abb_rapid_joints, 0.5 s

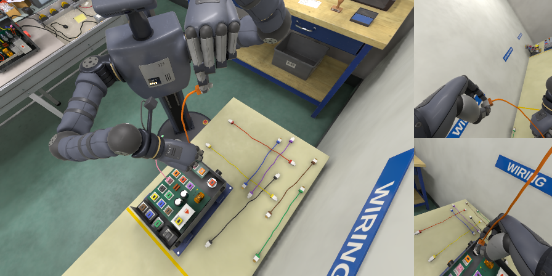R joints 92 22 -63 86 96 -74 17, 529 46 311, -20 22 -95, 59 80 6, 7, tips 15 32 125, 15 63 126, 6 44 74, -10 40 66, -21 39 59. L joints 124 31 -59 84 73 -88 37, 538 108 611, 48 -15 -87, -82 27 -50, 5, tips 16 -32 124, 16 -58 125, 7 -45 63, -10 -43 56, -22 -42 51. Torso joints 651. Base. Camera 762 62 862, -44 6 -90, 30 95 -8
T_ROB_R: MoveAbsJ [91.8,21.6,-63.0,86.0,96.1,-74.4,17.0], vmax, fine, tool0;
T_ROB_R: g_MoveTo 6.8;
T_ROB_R: Set_thumb [15.4,31.8,124.5];
T_ROB_R: Set_index [15.4,63.4,126.0];
T_ROB_R: Set_middle [6.4,43.7,73.9];
T_ROB_R: Set_ring [-9.7,39.9,66.1];
T_ROB_R: Set_little [-21.1,38.5,59.5];
T_ROB_L: MoveAbsJ [124.3,30.6,-58.7,84.0,73.2,-88.1,37.0], vmax, fine, tool0;
T_ROB_L: g_MoveTo 4.5;
T_ROB_L: Set_thumb [15.8,-32.2,124.1];
T_ROB_L: Set_index [15.8,-58.2,125.4];
T_ROB_L: Set_middle [6.8,-45.2,62.6];
T_ROB_L: Set_ring [-10.1,-43.3,55.5];
T_ROB_L: Set_little [-22.1,-42.1,51.0];
Set_torso [650.5];
Set_base [0.0,0.0,0.0];

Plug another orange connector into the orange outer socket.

T_ROB_R: MoveAbsJ [90.1,22.2,-61.6,85.7,97.0,-73.0,11.9], vmax, fine, tool0;
T_ROB_R: g_MoveTo 0.0;
T_ROB_R: Set_thumb [15.2,41.0,124.6];
T_ROB_R: Set_index [17.1,50.5,125.1];
T_ROB_R: Set_middle [6.3,43.6,73.3];
T_ROB_R: Set_ring [-9.8,39.9,65.9];
T_ROB_R: Set_little [-21.1,39.0,59.1];
T_ROB_L: g_MoveTo 0.0;
T_ROB_L: Set_thumb [16.7,-43.3,121.1];
T_ROB_L: Set_index [18.0,-46.6,121.6];
T_ROB_L: Set_middle [6.7,-45.2,62.5];
T_ROB_L: Set_ring [-10.2,-43.6,55.3];
T_ROB_L: Set_little [-21.7,-42.1,51.1];
